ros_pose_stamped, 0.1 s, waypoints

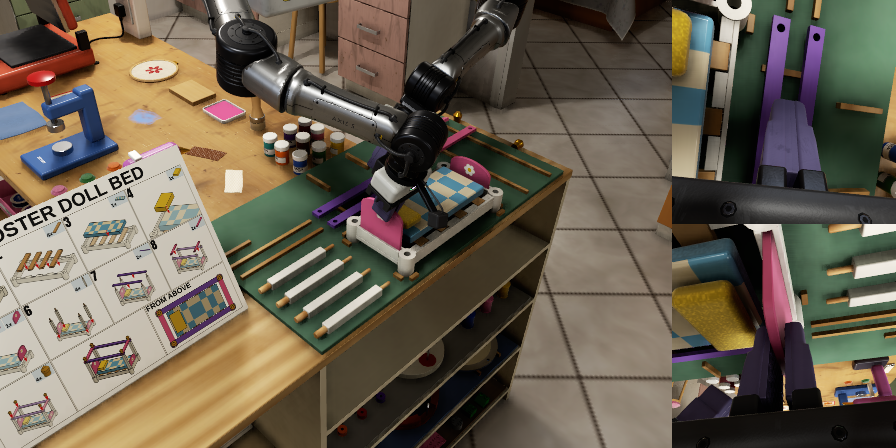R 619 -240 127, -34 -5 -94, 15 -99 0, 7. L 494 -156 121, -9 -60 -79, -97 -12 21, 0. Base. Camera 1293 -849 817, -63 46 -63, 59 81 1
right_pose: {position: {x: 0.6189, y: -0.2398, z: 0.1266}, orientation: {x: 0.982, y: 0.072, z: -0.173, w: 0.011}}
right_gripper: {position: 0.0066}
left_pose: {position: {x: 0.4941, y: -0.1564, z: 0.1211}, orientation: {x: 0.731, y: -0.602, z: 0.165, w: 0.277}}
left_gripper: {position: 0.0000}
base: {forward: 0.0000, left: 0.0000, turn_left: 0.000}

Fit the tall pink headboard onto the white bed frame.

right_pose: {position: {x: 0.6187, y: -0.2400, z: 0.1256}, orientation: {x: 0.983, y: 0.069, z: -0.170, w: 0.014}}
right_gripper: {position: 0.0166}
left_pose: {position: {x: 0.4940, y: -0.1569, z: 0.1214}, orientation: {x: 0.730, y: -0.600, z: 0.167, w: 0.280}}
left_gripper: {position: 0.0001}
base: {forward: 0.0001, left: -0.0001, turn_left: 0.000}
